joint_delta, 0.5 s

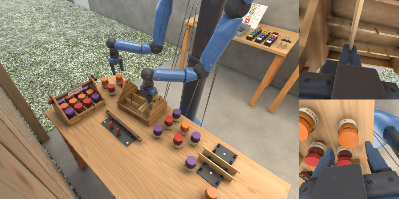R joints 47 0 100 7 -108 44, 322 -438 949, 0 18 -98, -100 -1 0, 68. L joints -38 9 89 4 -102 45, 384 -41 945, -10 -1 -99, 11 -99 0, 4. Torso joints 845. Base. Camera 996 540 1759, -53 -50 -69, -69 72 1

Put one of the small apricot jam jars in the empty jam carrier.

L500500462499538498496
